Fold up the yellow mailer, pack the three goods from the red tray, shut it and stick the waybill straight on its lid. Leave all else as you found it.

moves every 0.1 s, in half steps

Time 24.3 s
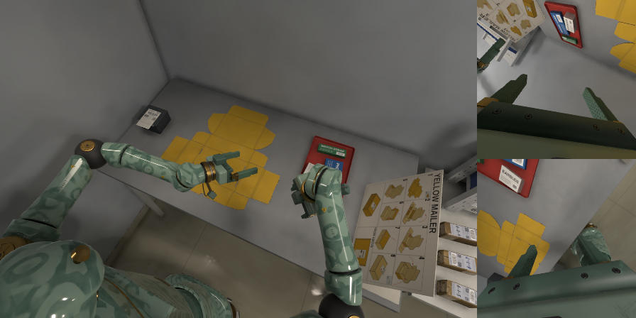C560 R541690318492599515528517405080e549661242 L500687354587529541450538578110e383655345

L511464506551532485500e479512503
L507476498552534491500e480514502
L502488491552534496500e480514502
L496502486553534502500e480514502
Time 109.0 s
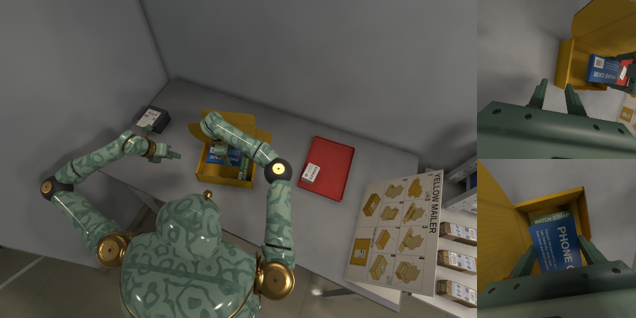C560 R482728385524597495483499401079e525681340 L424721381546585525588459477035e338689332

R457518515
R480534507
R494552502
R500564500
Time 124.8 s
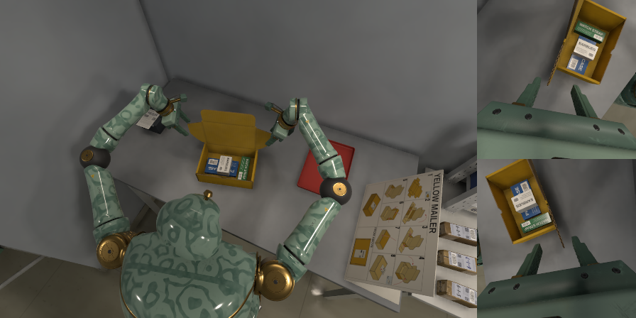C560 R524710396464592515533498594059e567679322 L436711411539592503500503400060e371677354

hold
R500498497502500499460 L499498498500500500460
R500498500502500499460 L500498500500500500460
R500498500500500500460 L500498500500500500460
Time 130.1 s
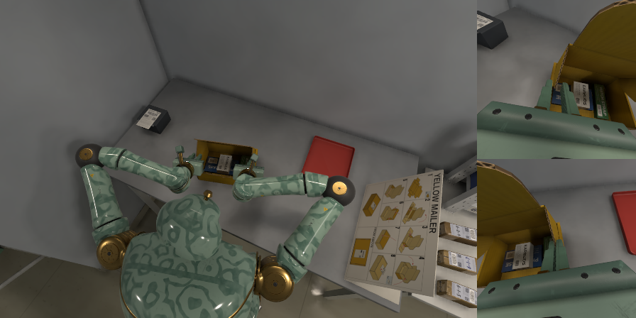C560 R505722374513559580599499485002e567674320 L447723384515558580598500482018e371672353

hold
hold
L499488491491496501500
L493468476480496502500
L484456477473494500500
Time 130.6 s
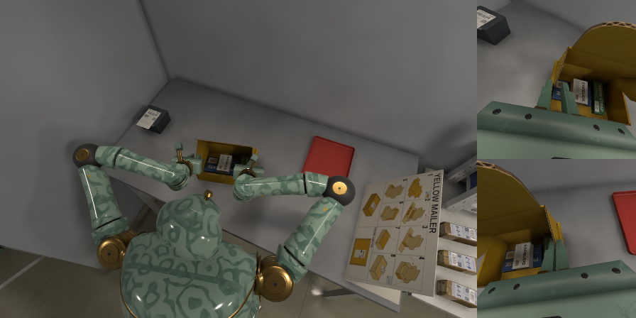C560 R505722374513559580599499485002e567673320 L446719381513565575599499484018e370670351

L469456495474488494500
R499500498 L464458511474484491500
L461456518475482488500
L470454523475478486500
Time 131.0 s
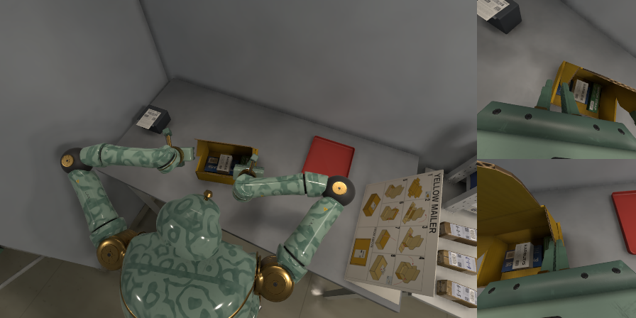C560 R505722374513559580599499484002e567673320 L439710383510577563599490497018e362669347

L485458528477474484500
L501460529480472485500
L508462529481472487500
L511464529482472488500
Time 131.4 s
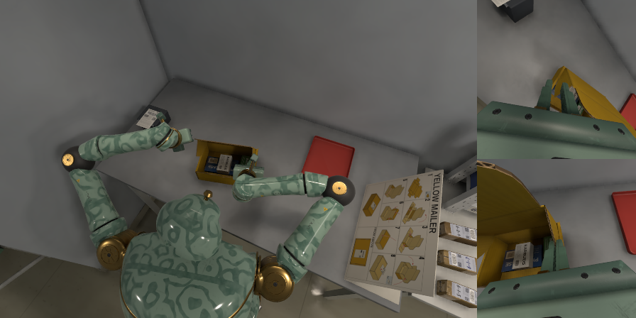C560 R505722374513559580599499485002e567673320 L438702390507586551596481519018e365667347

L511464529484470487500
L513462530482470485500
L516464526482470485500
L524470520484470487500
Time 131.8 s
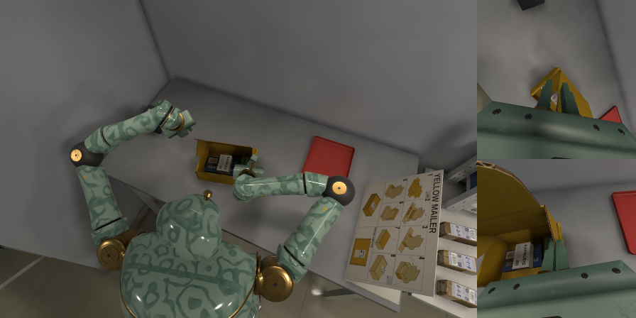C560 R505722374513559580599499484002e567673320 L441695396505591542588476540018e373664349

L533478516485470489500
L547486508484468491500
L558494499485466493540
L566498493487466495540
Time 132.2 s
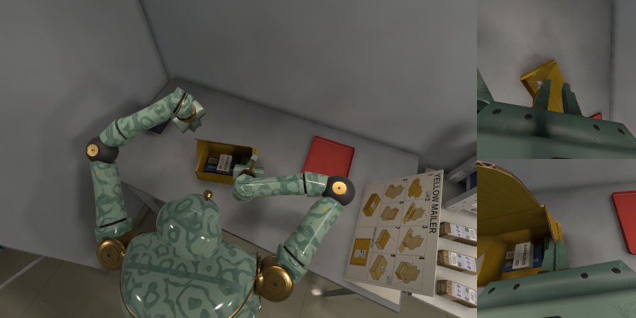C560 R505722374513559580599499484002e567673320 L450692398503595532574477563023e386661352

L567500492488468494540
L569502491487466492516
L571502489485466493500
L571500489487466495500
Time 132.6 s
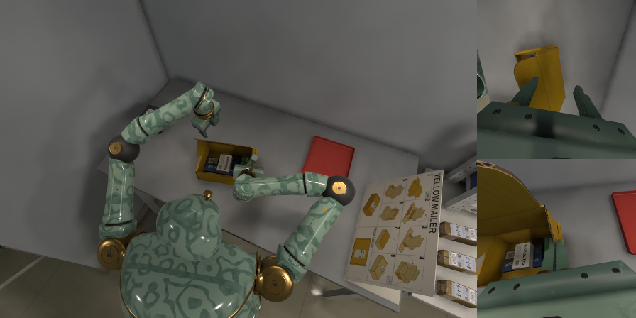C560 R505722374513559580599499484002e567673320 L467692396500598521553482583070e404660352

L571500489488466494500
L571502489487466492500
L569502491485468493500
L555504488489472495500
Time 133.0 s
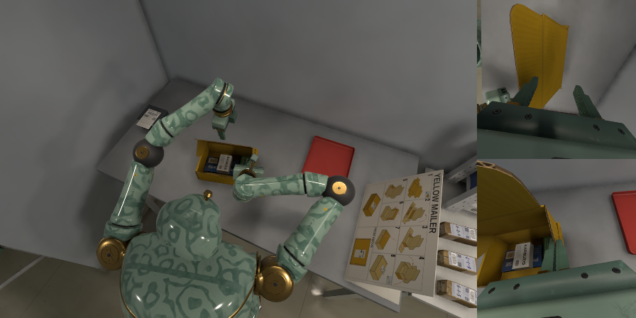C560 R505722374513559580599499485002e567673320 L481693394500599511530490595070e423662349

L533506481495478496500
L510512473499482496500
L494520460502484496500
L490532458506488498500
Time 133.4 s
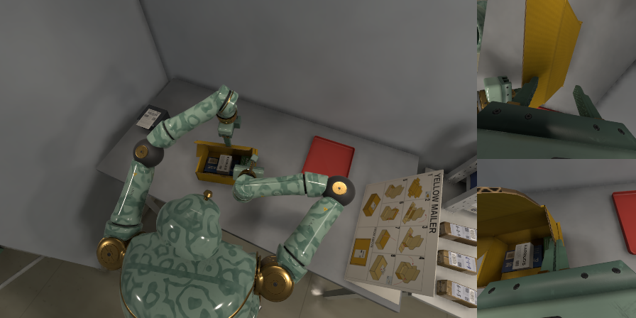C560 R505723374513558580599499485002e567674320 L483696388502599511517488598069e423663350

L491544462510496498500
L495554479513500498500
L497562495513500498500
L500550503510500498500
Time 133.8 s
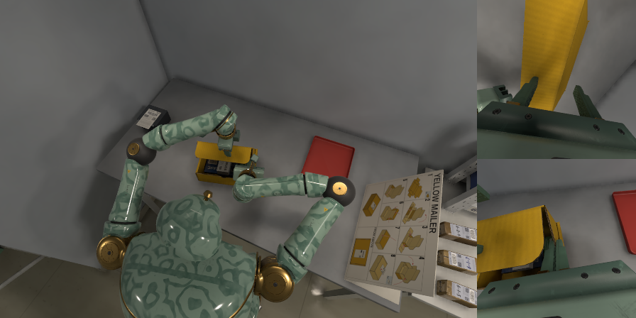C560 R505723374513558580599499485002e567674320 L483707384503598521515479597069e414669355

hold
L498508501
hold
R500498500500500500516
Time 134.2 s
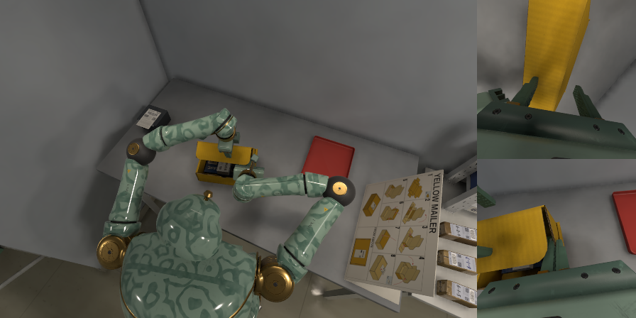C560 R505723374513559580599500485002e567674320 L483708384504598522515478596070e413671356

hold
hold
hold
R499498498
R498488487497502502500e498482494
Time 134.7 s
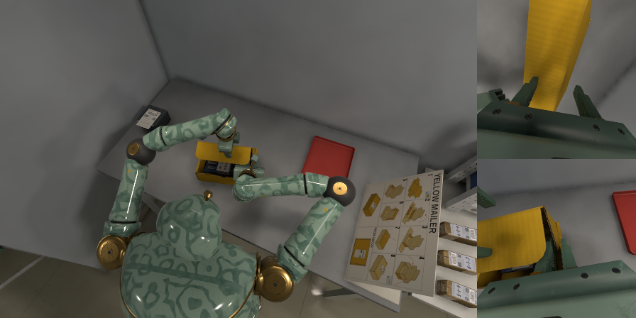C560 R505722374513559580599500485018e567674319 L483708384504598521515478596070e413671356

R498474470489504505500e501464480
R522470465483504504500e524470461
R558482474479502505500
R575492492477500506500
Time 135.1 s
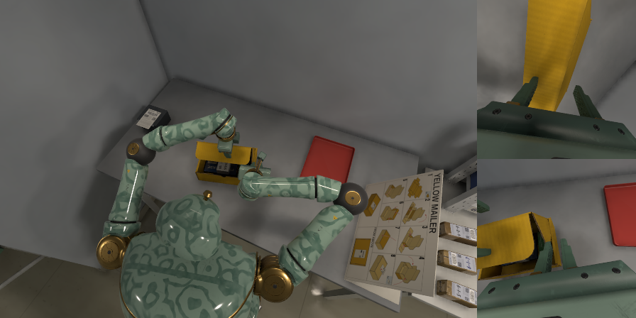C560 R512718368512568572599501483018e573670312 L483708384504598521515479596070e413671356

R571498504477500506500 L500504503501502502497
R553500524476498507500 L499506498506500501500
R544502545471498508500 L495510493513500498500
R540504560468498510500 L495512489518500497500
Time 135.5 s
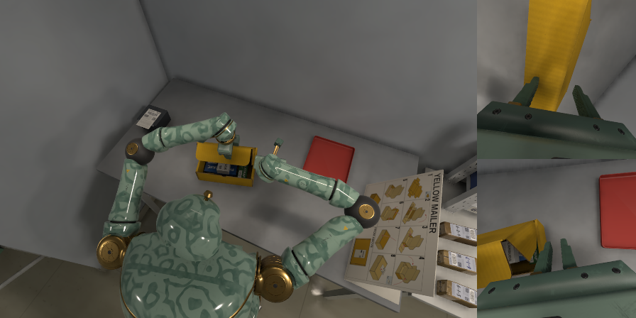C560 R524718375507582557599503484018e581675304 L482710383505596527515473595067e411671357

R538502564466498511500 L494512487518500497500
R535504568465498512500 L495510489514500500500
R528510571466498511500
R513520574471498511500
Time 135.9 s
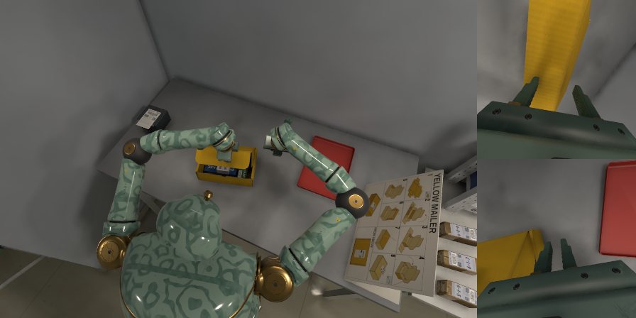C560 R530720389498594535598508484018e576676311 L482711380505594534515466593067e409672357

R496532574477498509540
R478544577481498508540
R465552579484498509540
R453554572486498508540
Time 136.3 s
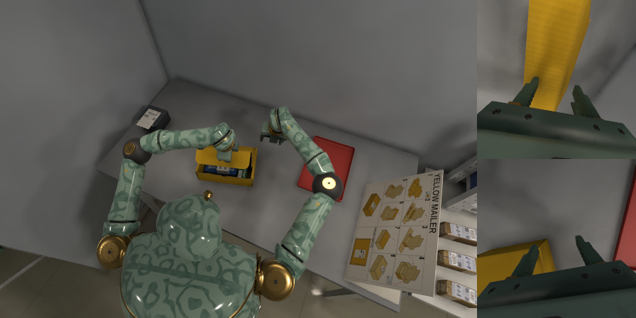C560 R525729406490597521598513484087e562680326 L482711380505594534515466593067e409672357

R446548555491500504528
R432540538494500502500
R418536526497500500500
R409534517497500500500
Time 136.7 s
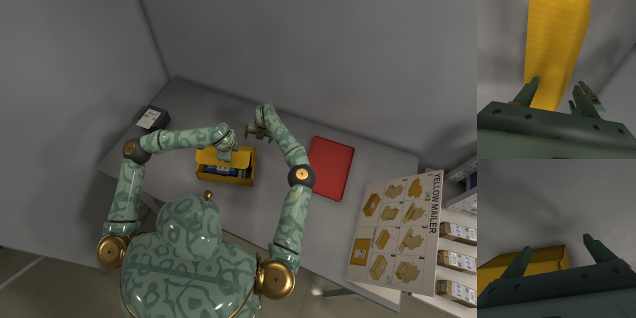C560 R512737413488598516598514484100e545686337 L482711380505594534515466593067e409672357

R410532512498500497500
R431524499496500498500
R460514484
R483506473498500501500
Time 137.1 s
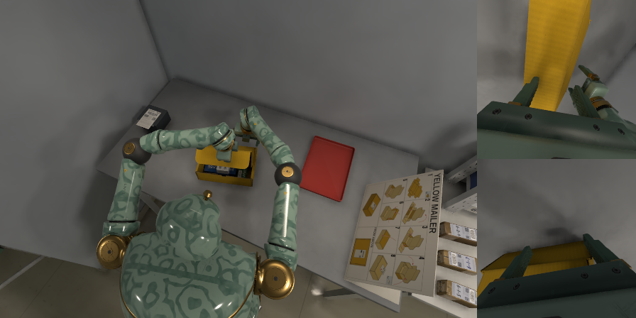C560 R498743412489599513598513484100e535689340 L482711381505594534515466593067e409672357

R490502465496500501500
R495500472496500501500
hold
hold
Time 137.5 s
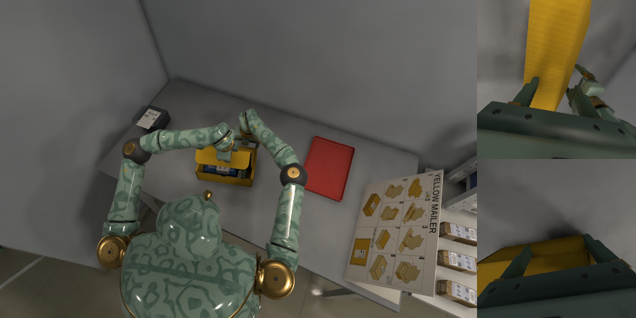C560 R497743408489599511598513484101e539688339 L482711380505594534515466593067e409672357

L501504504500500500500
L502520506494500502500
L500540507487500502497
L500552507487502502500
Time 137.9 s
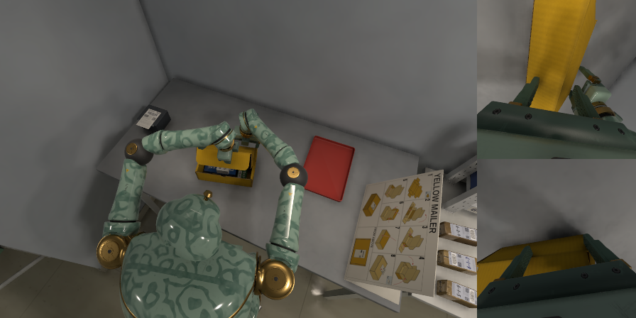C560 R497743408489599511598513484100e539688339 L482716381504596527515473595064e409674358

L499554506488502501496
L498554501492500503500
L498552497
L499548496504500499500
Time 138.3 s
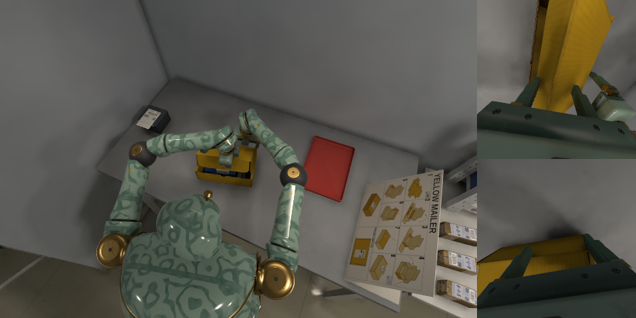C560 R497743408489599511598513484101e539688339 L482725380503598522516478596062e409681360

L498544497510500498500
L498536497516500499500
L497530495519500499500
L495526493520500498500
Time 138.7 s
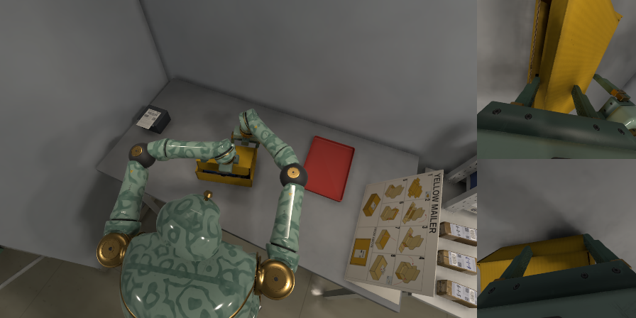C560 R497743408489599511598513484100e539688339 L481733379505594534515466593063e407685361

L497522492519500496500
L498514494
R500498497 L498506497503500500500
hold
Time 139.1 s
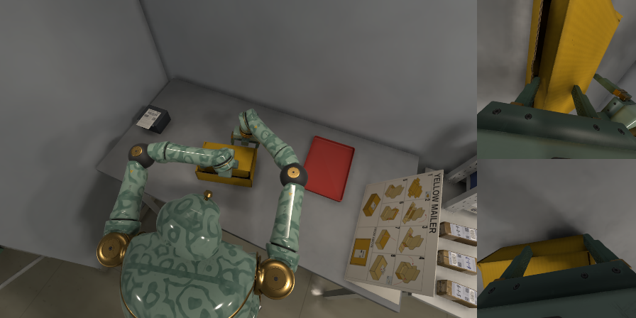C560 R497743408489599511598513484100e539688339 L481735378507591541515459590063e406686362

hold
L498498494483502504500
L496496488467502506500
L495496486461500508500
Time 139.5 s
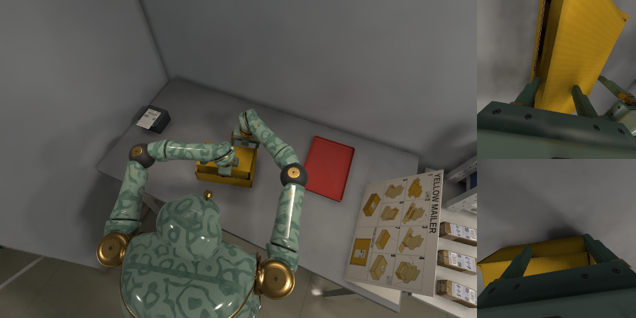C560 R497743408489599511598513483100e539688339 L481734377505595530516469594063e407686362

L496500488461500508500
L496506488460500506500
L498512490460500506500
L499524491469500505500
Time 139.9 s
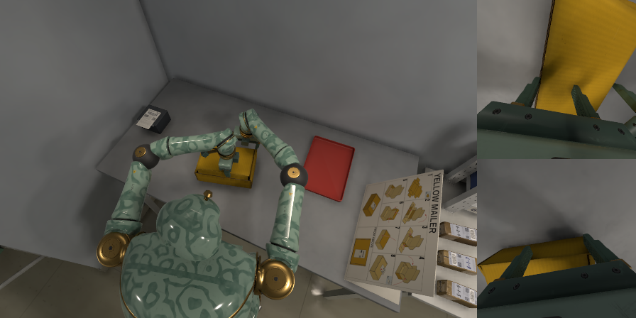C560 R497743408489599511598513483100e539688339 L480736374500600501517499599062e410687361

L500530493481500504500
hold
hold
hold
L500504497
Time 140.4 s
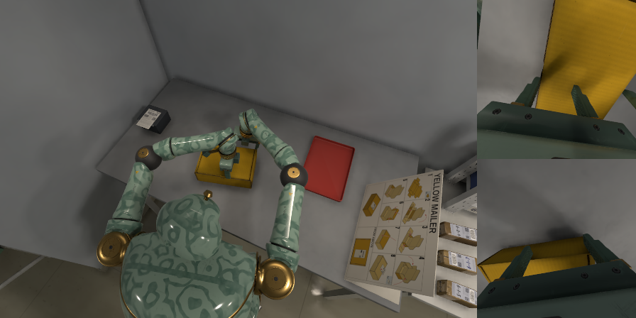C560 R497743408489599511598513483100e539688339 L480739374499600495517505598062e411690362

L499510496
L500516493497502500500
L500516493
hold
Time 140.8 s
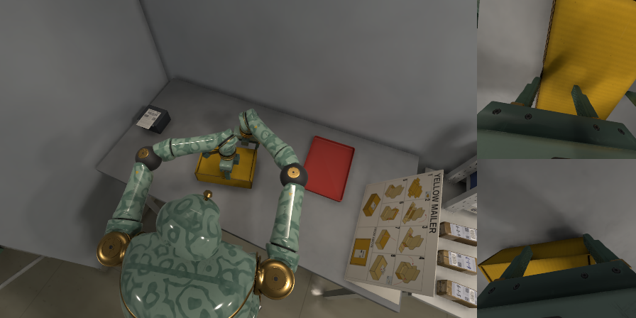C560 R497743408489599511598513483100e539688339 L480740373500600496517504598062e411691362

hold
hold
R500486500 L497474495
R501472502 L493444497
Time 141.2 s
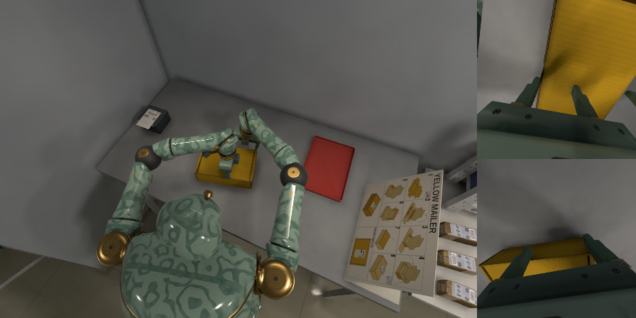C560 R497741408489599511598513483100e539688339 L480737373499600495518505598062e411690362

R500462503 L477444509505502497500
R498464501 L458470520513504494468
R500468503 L430488537520506491500
R501472502 L411494548528508488500
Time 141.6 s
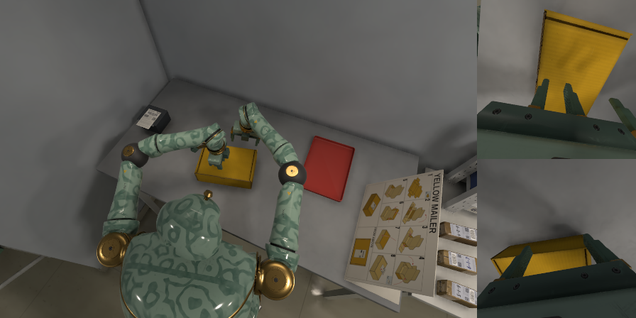C560 R497734409489599511598513483100e537684339 L469731379504600506521493598030e400686362

R500476500 L402494552532510487500
R498480497 L401494550532508487500
R501486494499500498500 L399494551532508487500
R500488493 L402494552530508487500
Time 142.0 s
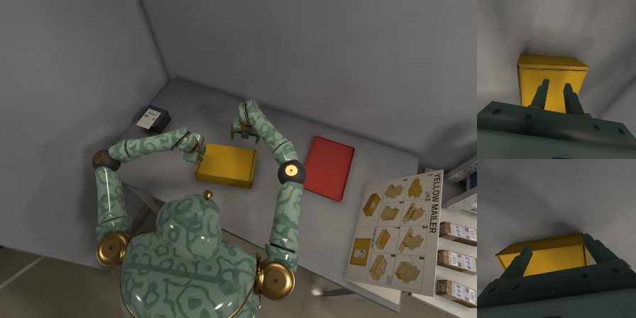C560 R497731408489599510598512483100e536682338 L448730390516594529525468591030e374689358

R500488490499500498500 L402492552530510487500
R501488487 L402492552532508487500
R501486480498500497500 L401492550532508487500
R499484474495500496500 L402492549531508485500
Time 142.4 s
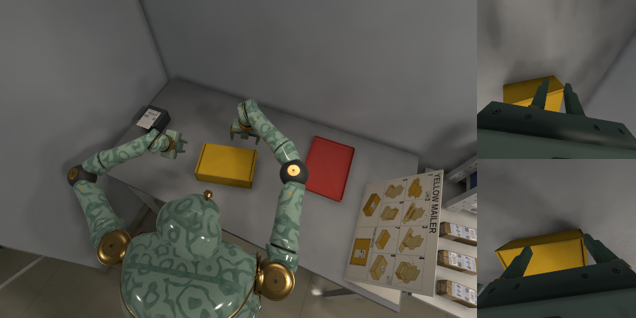C560 R497728405491599509598511483100e538680337 L427729400527584548527446580030e351696346

R499482471495500496500 L401490550531508485500
R501480470 L401490550532508487500
R501480470497500495500 L402488549534508486500
R501480470497500495500 L401488550533508484500
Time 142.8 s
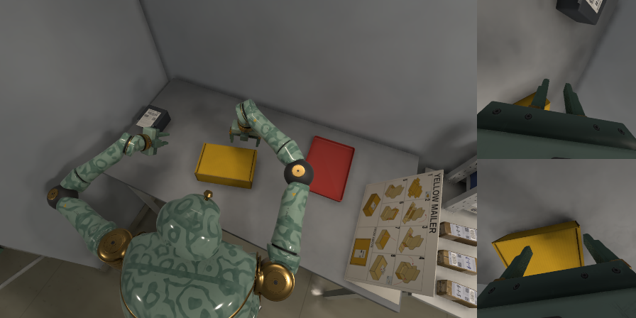C560 R497724399494600507598507483100e540676336 L406727411538567564525426563030e335702330

R498480470495500496500 L401488550533508484500
R501482470495500496460 L402488549533508484500
R502482472495500496460 L403486546534508486500
R501482470495500496460 L398486547532508487500
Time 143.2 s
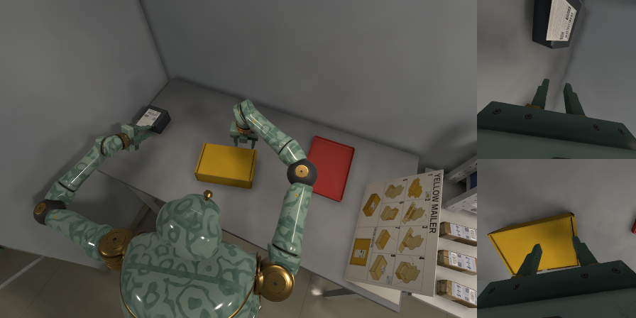C560 R497721393496600503598504483047e542672334 L385725421549547574520412543030e328703317

R499480471495500496474 L400486546531508485500
R499480471 L403488546531508485500
R499482471498502497500 L402488545532506487500
R500482473497500495500 L407488541532506487500
